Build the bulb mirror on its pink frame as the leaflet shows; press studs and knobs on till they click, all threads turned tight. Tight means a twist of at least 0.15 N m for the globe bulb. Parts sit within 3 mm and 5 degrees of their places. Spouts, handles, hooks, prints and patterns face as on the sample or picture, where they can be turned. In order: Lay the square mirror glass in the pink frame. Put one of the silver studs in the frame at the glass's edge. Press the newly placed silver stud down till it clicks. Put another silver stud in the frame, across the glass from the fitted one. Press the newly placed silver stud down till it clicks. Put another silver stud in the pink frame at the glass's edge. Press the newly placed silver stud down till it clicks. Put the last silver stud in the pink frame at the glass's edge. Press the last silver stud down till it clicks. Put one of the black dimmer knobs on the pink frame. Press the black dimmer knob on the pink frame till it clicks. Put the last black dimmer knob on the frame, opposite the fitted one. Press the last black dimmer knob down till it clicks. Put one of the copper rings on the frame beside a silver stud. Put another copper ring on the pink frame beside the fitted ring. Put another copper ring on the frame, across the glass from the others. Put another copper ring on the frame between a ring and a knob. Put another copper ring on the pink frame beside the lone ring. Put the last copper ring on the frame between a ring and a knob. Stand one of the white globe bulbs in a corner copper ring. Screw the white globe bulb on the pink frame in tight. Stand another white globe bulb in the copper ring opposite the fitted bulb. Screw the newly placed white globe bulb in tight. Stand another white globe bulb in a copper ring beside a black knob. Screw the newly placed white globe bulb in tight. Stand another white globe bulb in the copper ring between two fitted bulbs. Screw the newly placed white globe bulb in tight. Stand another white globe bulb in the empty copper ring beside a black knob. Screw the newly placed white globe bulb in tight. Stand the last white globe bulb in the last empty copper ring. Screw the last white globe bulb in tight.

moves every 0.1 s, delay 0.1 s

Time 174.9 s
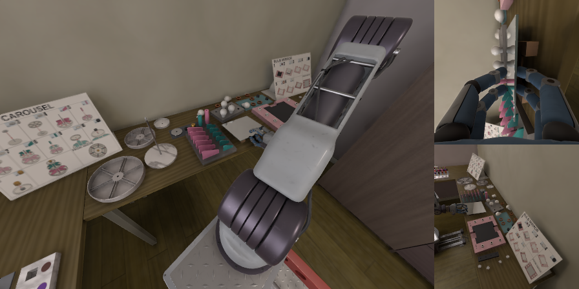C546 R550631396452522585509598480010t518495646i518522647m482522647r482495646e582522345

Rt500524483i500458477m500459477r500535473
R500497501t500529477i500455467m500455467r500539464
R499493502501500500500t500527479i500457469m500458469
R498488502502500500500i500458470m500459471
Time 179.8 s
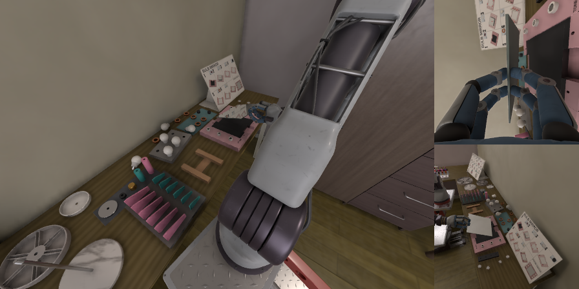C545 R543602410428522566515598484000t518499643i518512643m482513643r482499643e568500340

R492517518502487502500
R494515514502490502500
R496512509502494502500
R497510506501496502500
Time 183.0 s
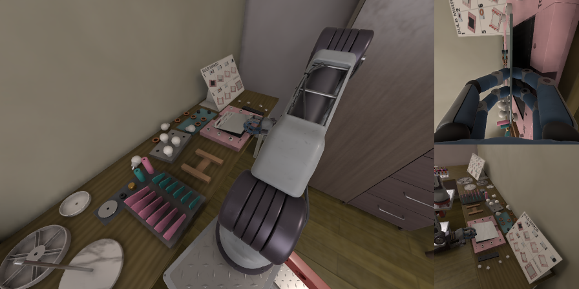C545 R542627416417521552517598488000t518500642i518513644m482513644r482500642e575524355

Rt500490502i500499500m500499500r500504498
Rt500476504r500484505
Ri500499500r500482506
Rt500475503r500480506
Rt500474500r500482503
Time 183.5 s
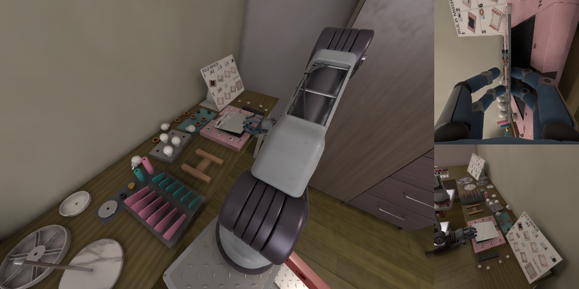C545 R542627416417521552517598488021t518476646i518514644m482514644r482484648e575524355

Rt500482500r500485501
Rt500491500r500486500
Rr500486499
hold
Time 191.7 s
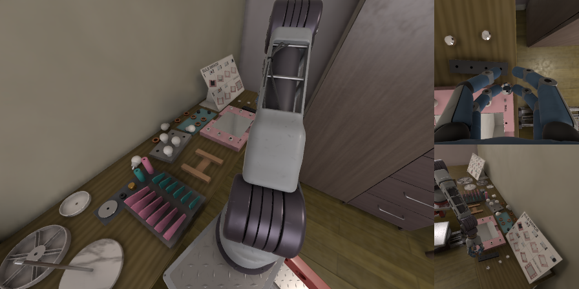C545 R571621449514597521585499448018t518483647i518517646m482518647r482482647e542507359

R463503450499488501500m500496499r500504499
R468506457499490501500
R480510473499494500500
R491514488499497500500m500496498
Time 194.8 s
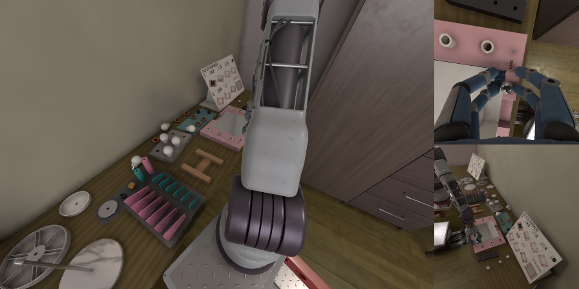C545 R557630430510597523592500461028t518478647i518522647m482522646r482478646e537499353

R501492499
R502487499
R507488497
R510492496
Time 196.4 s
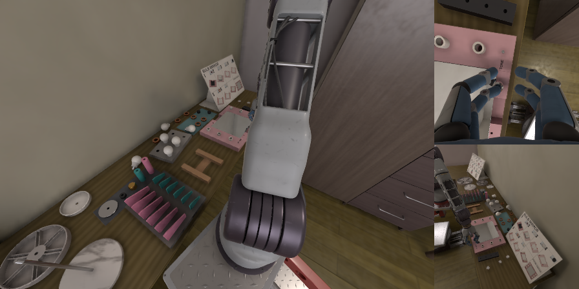C545 R561628429508597522592501461028t518478647i518522647m482523647r482481643e540498351

R502508500t500498500i500502500m500501500r500490507
R502499499r500489507
R504490503r500488507
R508488521502498498500r500489504
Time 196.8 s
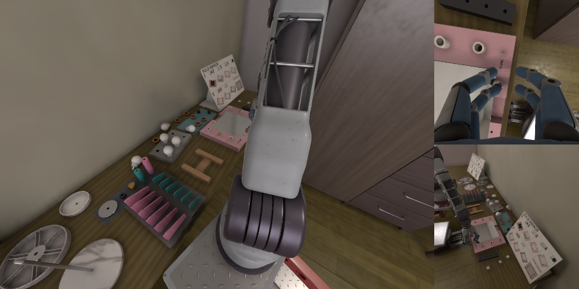C545 R562626429509597522592500461032t518476647i518524647m482524647r482473649e540497350

R513491540504496498500r500500499
R517498551504495498500r500505497
R518501555504495499500r500506497
R518503556505495499500
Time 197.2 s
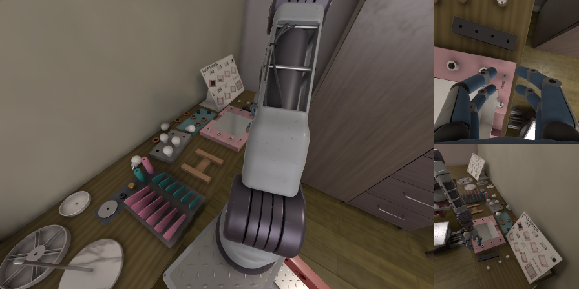C545 R568624446509596527594500467032t518476647i518524647m482524647r482474648e543507358

R518503556505495498500
R518503556505495498500
R517503554505496499500
R516503549505496499500
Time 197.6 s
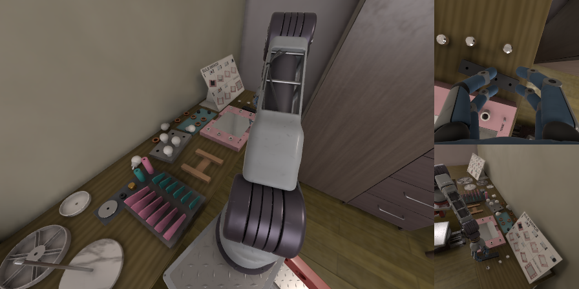C545 R576625471509594533597500474032t518476647i518524647m482524647r482476647e547526369

R513505541504496499500
R508509525
R503512510
R501507503501500499500
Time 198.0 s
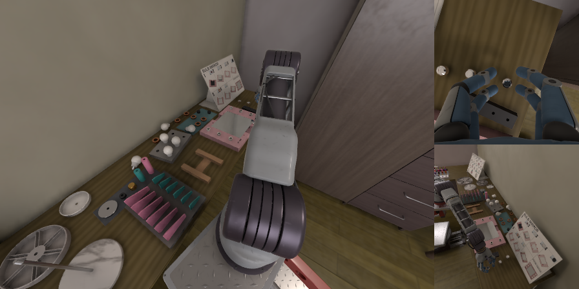C545 R580628485508593537597500478032t518476647i518524647m482524647r482476647e550543375

R500503501
hold
hold
hold
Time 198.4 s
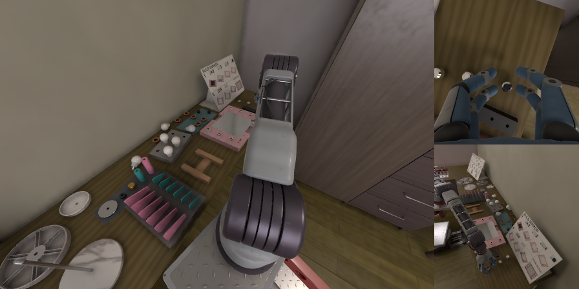C545 R580630485509592537597499478032t518476647i518524647m482524647r482476647e549543375

R500505499
R500510499501500500500
R500513500
R500511500
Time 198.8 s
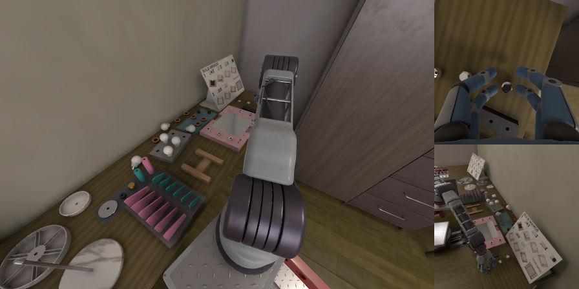C545 R580633485509592538597500478032t518476647i518524647m482524647r482476647e550544375

R500507500
R500502500
hold
hold
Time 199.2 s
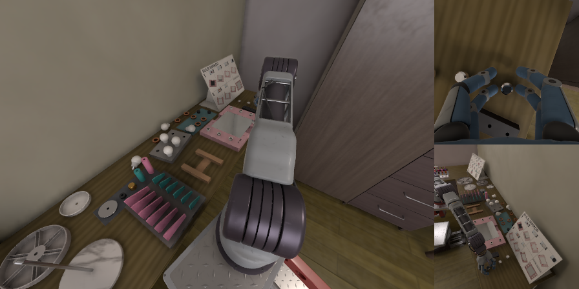C545 R580635485509592538597500478032t518476647i518524647m482524647r482476647e550545376

Rt500502500i500498500m500498500r500503499
Rt500505500i500495500m500495500r500506499
Rt500505500m500495500
Rt500505500i500495500m500495500r500505500
Rt500504499i500495499m500494499r500505499
Rt500511496i500484494m500483494r500516494
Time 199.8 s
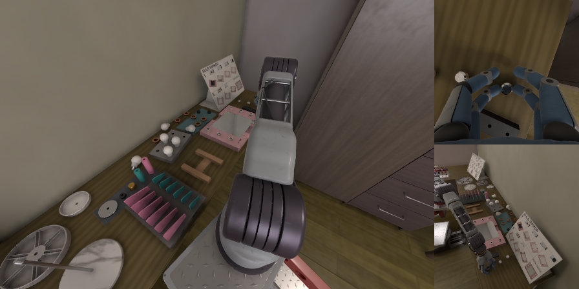C545 R580635485509592538597500478021t518482647i518519647m482519647r482481646e550545376

R500498500t500517492i500476489m500475488r500524489
R500490500t500498501i500502501m500499500r500501500
R497481499m500501501r500500501
R484474494499499500500
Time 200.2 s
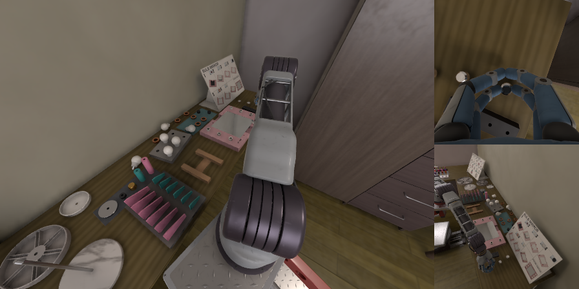C545 R580632485509592538597500478002t518489644i518508643m482517646r482482646e549542375

R468473488499497500500
R455476482500496500500r500502500
R448484478500496500500m500498499r500503500
R444491477499496500500
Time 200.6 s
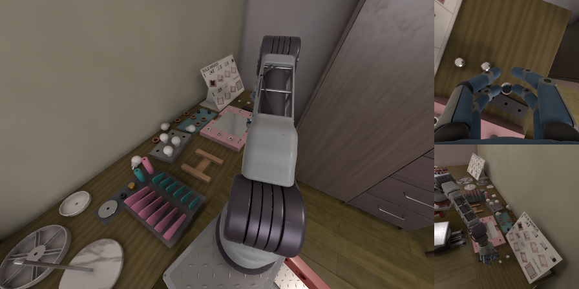C545 R565622479508592538598499482017t518483646i518516646m482519647r482481647e540523369

R443497478499496500500
R443500478500496501500m500497499r500503499
R443500477500496501500
R443501477499496500500
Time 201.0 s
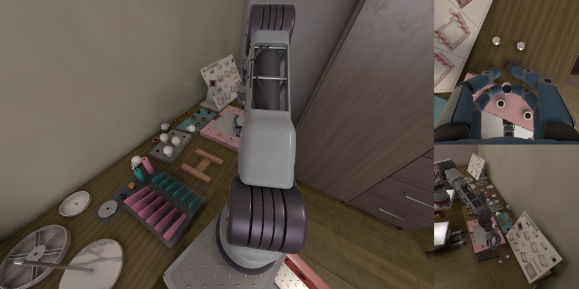C545 R540620469505592539599500488017t518483646i518517646m482518647r482482647e528511364

R444502478499496500500
R449503480500496500500m500496498r500503498
R458504482500497500500
R474510489r500504498
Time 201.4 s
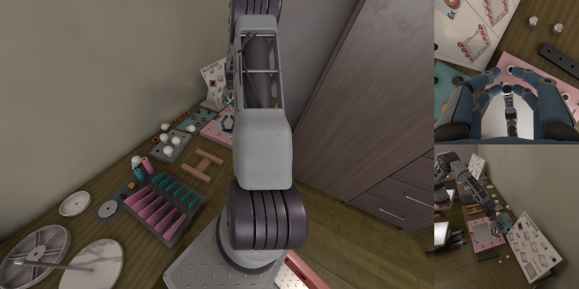C545 R515621459503592539600499494017t518483647i518517646m482518646r482482647e517505360

R489513496500499501500m500496499
R497510499
hold
Rm500495499
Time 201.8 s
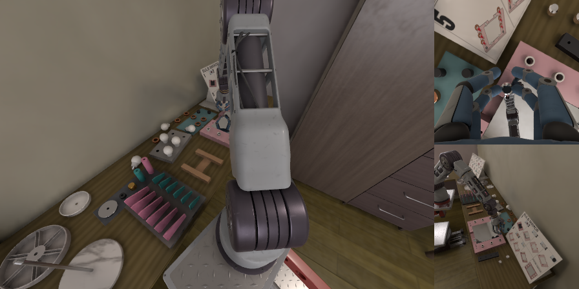C545 R512625458502592539600500495017t518483647i518517646m482518646r482482646e515506360

hold
Rr500505499
hold
Rm500495499
hold
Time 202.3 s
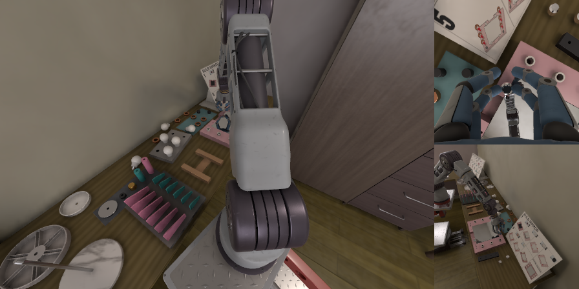C545 R512625458502592539600500495017t518483647i518517646m482518647r482482647e515506361

R500501500
R500504500
R500508500
R500510500m500494498r500506498
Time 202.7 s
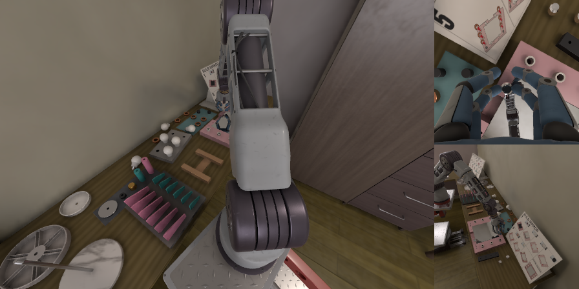C545 R512626458502592539600500495017t518483647i518517646m482518647r482482647e515507361

R500509500
R500506500
hold
hold
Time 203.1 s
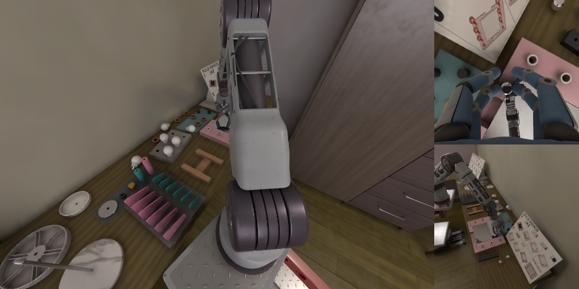C545 R512629458502592539600500495018t518483647i518517646m482517647r482482647e515509362

Rt500498500i500503501m500496499r500504499
Rt500494500i500506501m500500499r500500499
Ri500506500m500501499r500499499
Rm500502499r500498499
Rt500499500m500502499
Rm500503500r500498500
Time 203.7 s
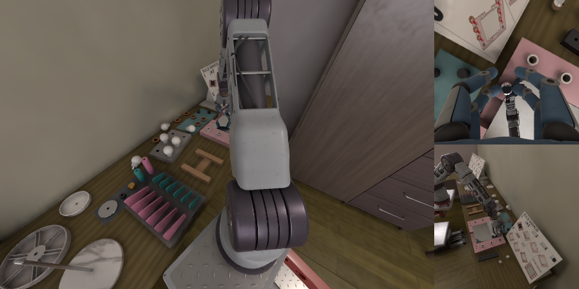C545 R512629458502592539600500495029t518477647i518522646m482519646r482481646e515509362

Rr500497501
R500499500m500502501
R501498500
R501493500
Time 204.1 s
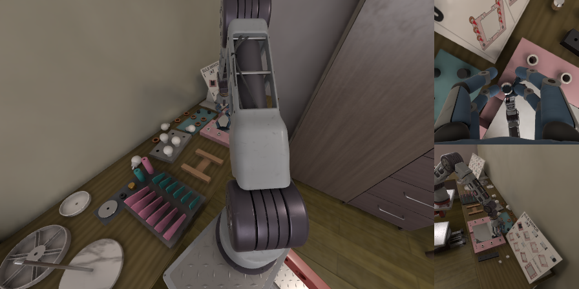C545 R512629458502592539600500495030t518477647i518523646m482522646r482478647e515508362

R502488500
R507488500
R512492500
R512496500
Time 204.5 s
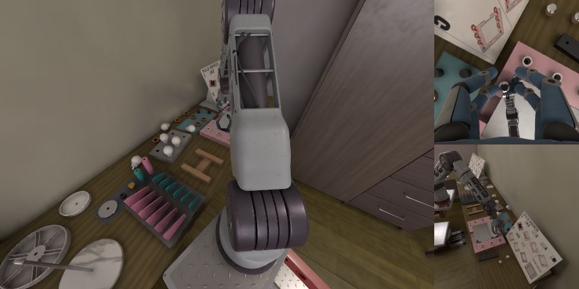C545 R515624458502592539600500495030t518477647i518523646m482522647r482478647e517506360

R510500500
R506504500
R502507500
R500509500
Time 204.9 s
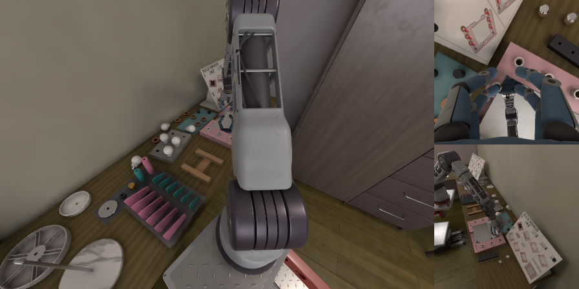C545 R517626458502592539600500495030t518477647i518523646m482522647r482478647e519507361

R499509500
R499511500
R500513500499500499500
R500513500r500496503
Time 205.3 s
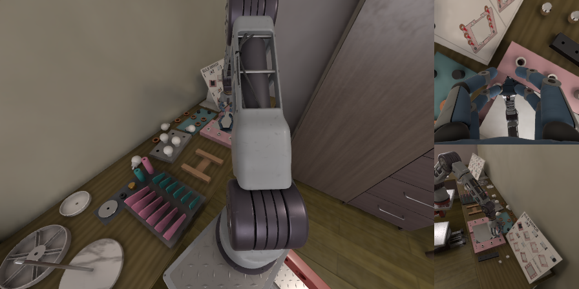C545 R517627459501592539600501495030t518477647i518523646m482522647r482481644e518508362

Rr500495504
Rr500494505
Rr500493505
R502509500t500499500i500501500m500502500r500491506
R504498500r500490506
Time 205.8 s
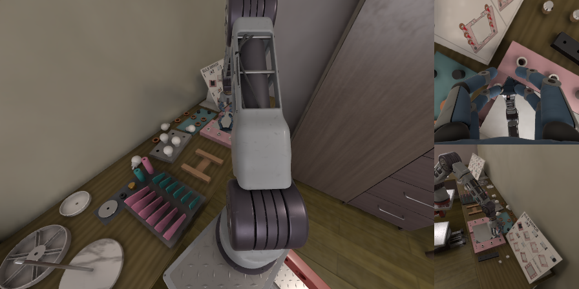C545 R517627459501592538600501495030t518477647i518523646m482522647r482480644e518508362

R508488503r500489506
R523488519503500499500r500491503
R539493535505500499500r500501499
R548501542506500499500r500505497
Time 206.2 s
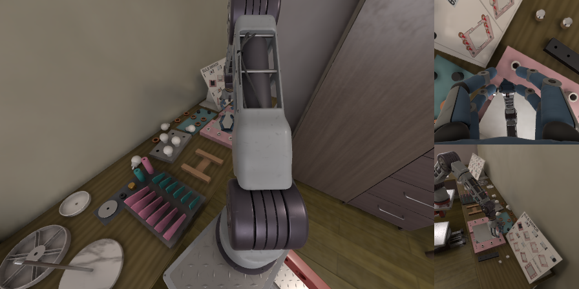C545 R524623464502592540600500495031t518476647i518524646m482524647r482470650e523510364

R548502544506500499500
R549504544505500500500
R548504543505500500500
R545504540506500499500
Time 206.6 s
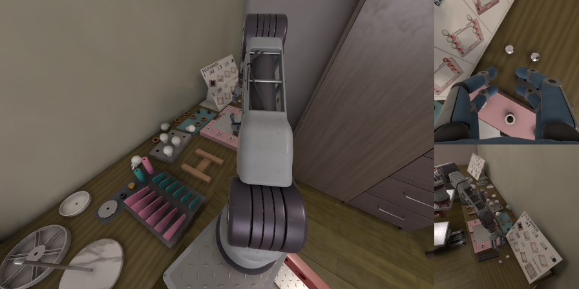C545 R545624483502588547600500495031t518476647i518524646m482524647r482476647e534526372

R538505534505500499500
R524509522503500500500
R511513510502500500500
R503509503
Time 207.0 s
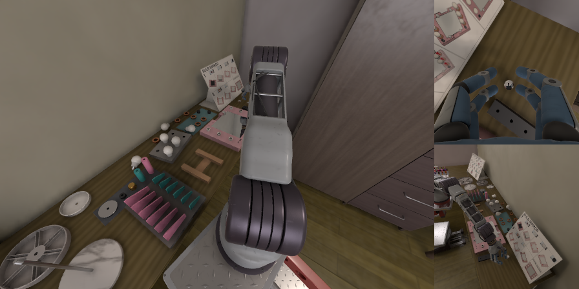C545 R559628496503586551600500495031t518476647i518524646m482524647r482476647e540540376

hold
R500500500
hold
hold
R500505500
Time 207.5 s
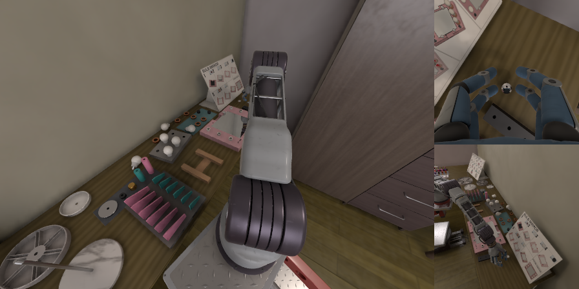C545 R559629496503586552600499495031t518476647i518524646m482524647r482476647e541541377

R500510500
R500513500
R500511500
R500508500
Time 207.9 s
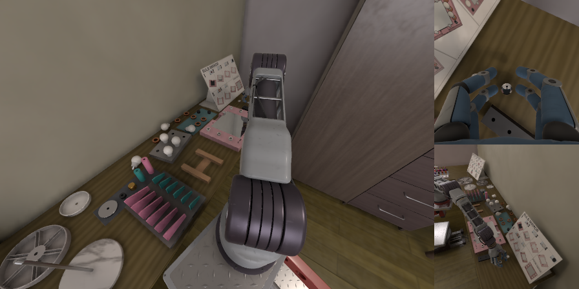C545 R559633496503586552600499495031t518476647i518524646m482524647r482476647e541544377

hold
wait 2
Rt500503500i500497500m500496500r500504500
Rt500505500i500495500m500495500r500505500
Rt500505500m500495500r500505500
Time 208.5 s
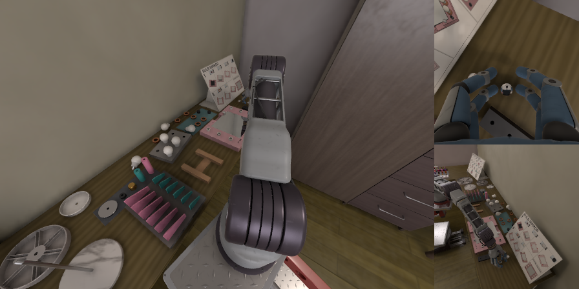C545 R559635496503586552600499495029t518478647i518523646m482523647r482477647e541544377

Rt500504500i500495500m500495500r500505500
Rt500507498i500490497m500489497r500511497
Rt500501500i500499500m500499500r500501500
Rt500503499i500496499m500494498r500506498
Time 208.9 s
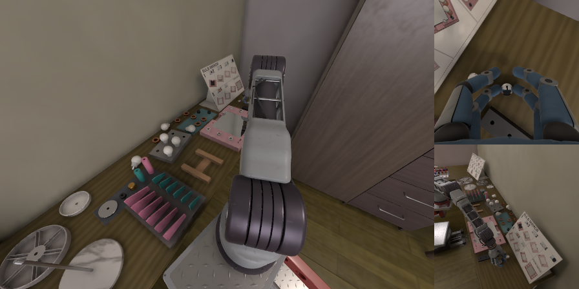C545 R559635496503586552600499495014t518485646i518515645m482518646r482482647e541544377

R499498500t500498501i500503502m500499500r500501500
R499489499i500502501
R497480497500498500500
R484475485498491499500
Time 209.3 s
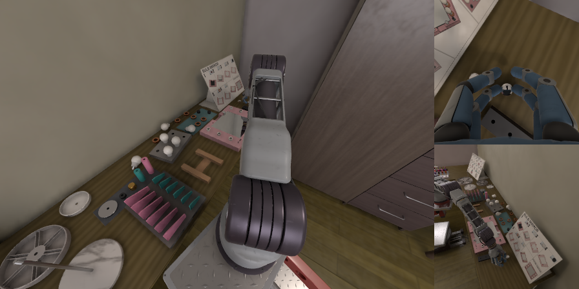C545 R559631495503585552600499496017t518484646i518516647m482518647r482481647e540540376

R470474473495483498500r500503499
R460478464494477498500
R456486459493474498500m500497499
R454492456494473499500r500503499
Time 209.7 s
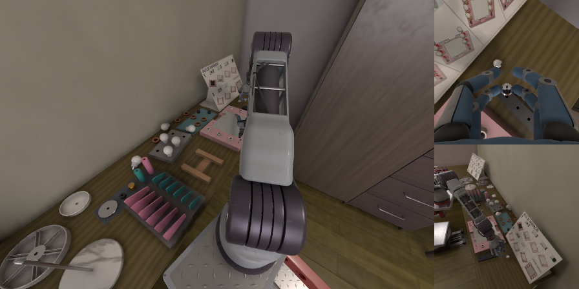C545 R545622483492589545597497523018t518483646i518517647m482518647r482482647e536522369

R453497455495472500500
R453500455496471501500r500504499
R454501455498471502500m500496499
R454501454499472503500
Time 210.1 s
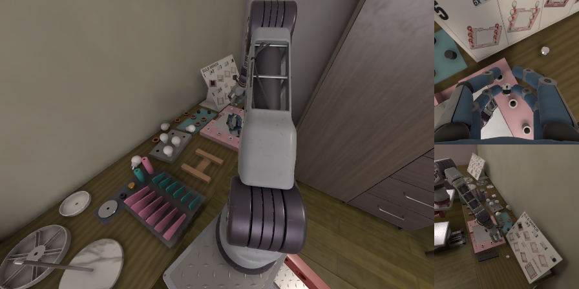C545 R525620463476591533580499560018t518483646i518517647m482518647r482482647e530510363

R455501454500472503500
R455502454501471504500r500504499
R455502454502472506500
R459503457503475506500m500496499
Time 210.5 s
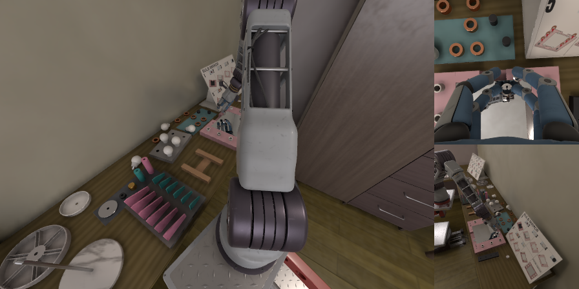C545 R505621443461590521548501588018t518483646i518517647m482518647r482482647e525502357

R465504463503478505500r500505499
R478509477501486504500m500495499
R490513489500493503500
R498510497
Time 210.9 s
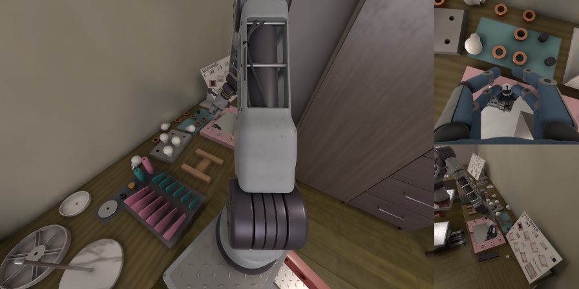C545 R492624429450586512523500597018t518483646i518517647m482518647r482482647e522501356

R500503499
Rm500495499
hold
Rr500506498
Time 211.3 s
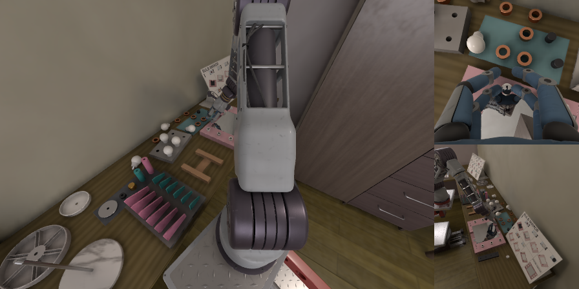C545 R492625429450586511522500598018t518483646i518517647m482518647r482482647e522502357

Rm500494498
hold
hold
R500504501
